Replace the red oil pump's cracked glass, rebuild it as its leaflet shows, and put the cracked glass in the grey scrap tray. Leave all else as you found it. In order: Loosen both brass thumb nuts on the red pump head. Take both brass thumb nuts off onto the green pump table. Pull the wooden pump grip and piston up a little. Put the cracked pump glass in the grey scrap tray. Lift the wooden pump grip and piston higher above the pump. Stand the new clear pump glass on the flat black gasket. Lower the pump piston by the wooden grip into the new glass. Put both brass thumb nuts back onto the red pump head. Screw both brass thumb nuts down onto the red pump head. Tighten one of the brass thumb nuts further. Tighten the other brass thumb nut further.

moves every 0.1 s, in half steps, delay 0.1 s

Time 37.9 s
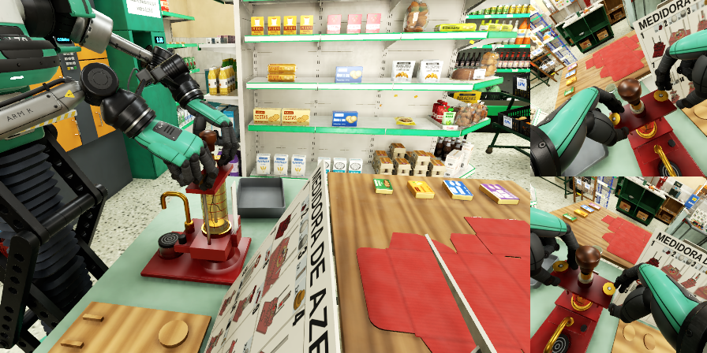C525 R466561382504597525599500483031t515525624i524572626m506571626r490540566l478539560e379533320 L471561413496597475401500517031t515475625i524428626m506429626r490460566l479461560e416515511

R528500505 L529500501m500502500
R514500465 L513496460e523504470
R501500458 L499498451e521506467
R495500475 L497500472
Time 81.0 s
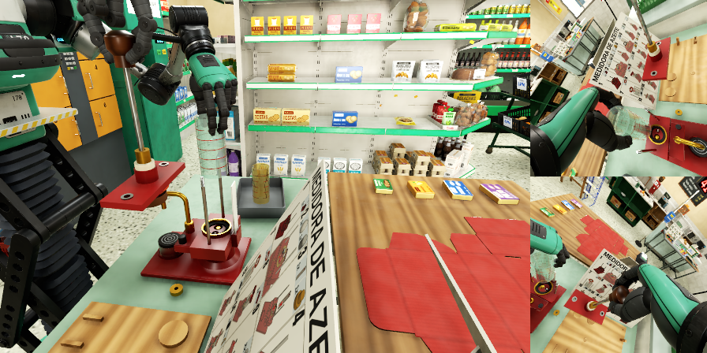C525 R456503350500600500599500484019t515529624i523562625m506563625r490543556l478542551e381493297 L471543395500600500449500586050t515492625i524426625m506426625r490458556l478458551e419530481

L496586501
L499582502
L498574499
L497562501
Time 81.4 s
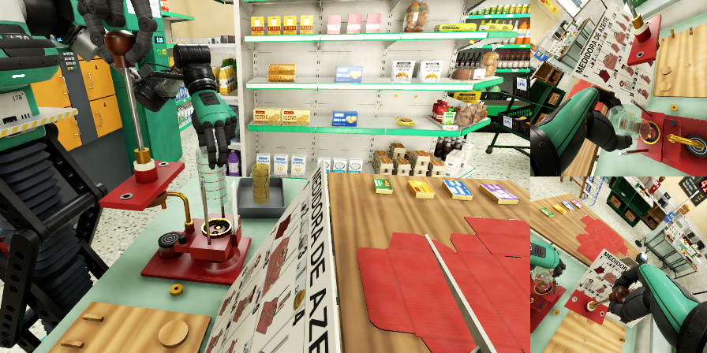C525 R456503350500600500599500484019t515529624i523562625m506563625r490543556l478542551e381493297 L471560395500600500449500586050t515492625i524426625m506426625r490458556l478458551e413535483

L497548501
L499534502t502480498i499509499r500499500
L498524499
L500510500
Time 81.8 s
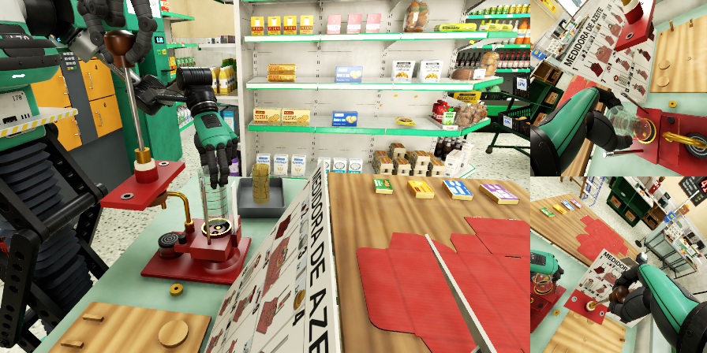C525 R456503350500600500599500484019t515529624i523562625m506563625r490543556l478542551e381493297 L471569395500600500449500586050t516492625i524426626m506426625r490457556l478458551e411537483

hold
hold
hold
L497504501499500502500
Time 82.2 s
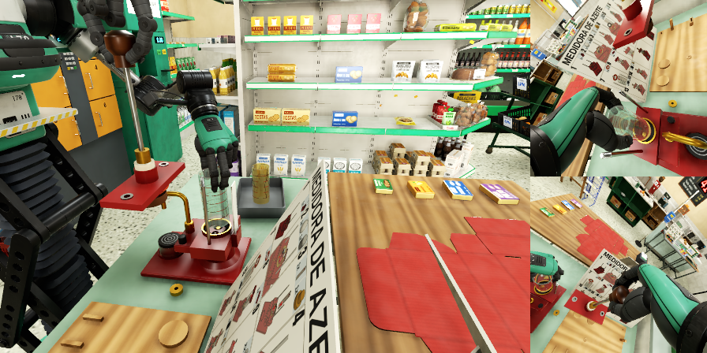C525 R456503350500600500599500484019t515529624i523562625m506563625r490543556l478542551e381493297 L471569395500600500449500586050t516492625i524426626m506426625r490457556l478458551e411537483

L497510501498500506500
L497512501
L497510501
L497510501
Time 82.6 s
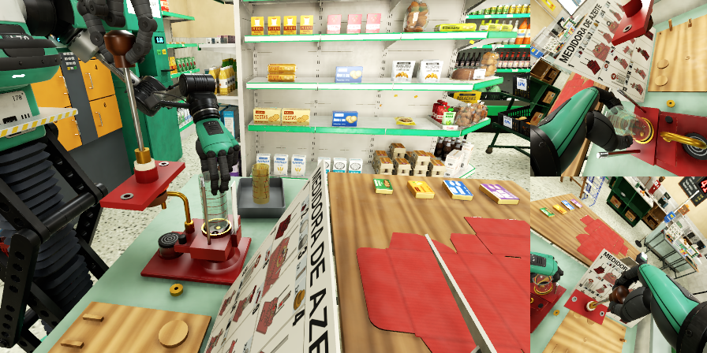C525 R456503350500600500599500484019t515529624i523562625m506563625r490543556l478542551e381493297 L470572395497600499449500586050t516492625i524426626m506426625r490457556l478458551e410538483

L497510501
L497510501
L498510499
hold
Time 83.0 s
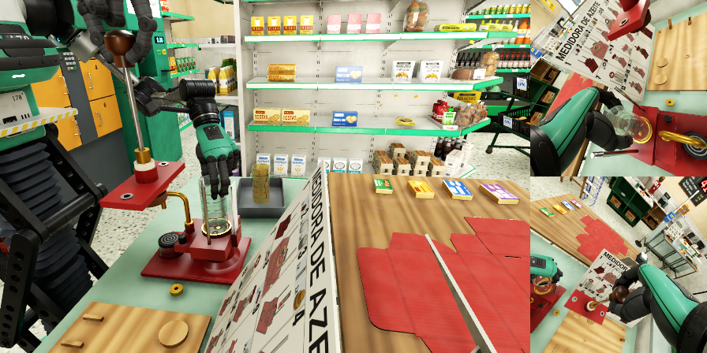C525 R456503350500600500599500484019t515529624i523562625m506563625r490543556l478542551e381493297 L470575395497600499449499586050t516492625i524426626m506426625r490457556l478458551e409538483

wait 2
L499502502t500490499i500505499m500505499
Lt500501500i500501500m500501500
Li500499500m500499500
Lt500501500i500498500m500498500
Lt500501500i500497500m500497500
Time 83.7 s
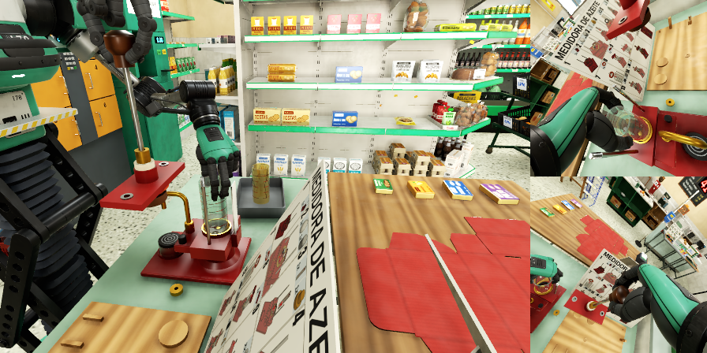C525 R456503350500600500599500484019t515529624i523562625m506563625r490543556l478542551e381493297 L470575395497600499449500586054t516494624i524425626m506425625r490457556l478458551e409538483

Lt500502500i500497500m500497500
Lt500507500i500488500m500488500r500500503l500502503
Lt500509500i500484500m500485500r500501504l500501503
Lt499506500m500487500r500503505l501502506
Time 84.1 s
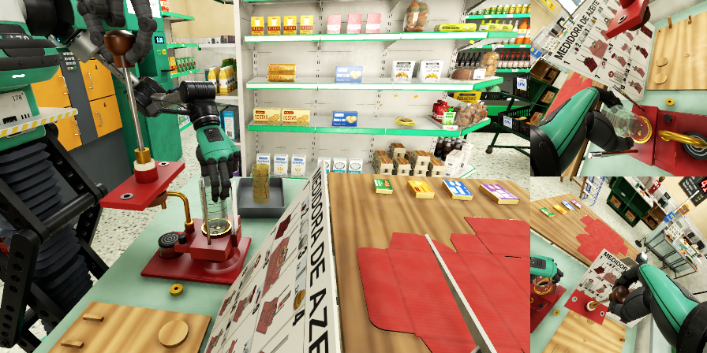C525 R456503350500600500599500484019t515529624i523562625m506563625r490543556l478542551e381493297 L470575396497600499449499586066t516498624i524417626m506417625r490457558l478459552e409538483

Lt499501500r500502505l501501503
L498492499t500497500i500499500r500500504
L498486499t500496500r500499503l500500502
L500474500r500500502
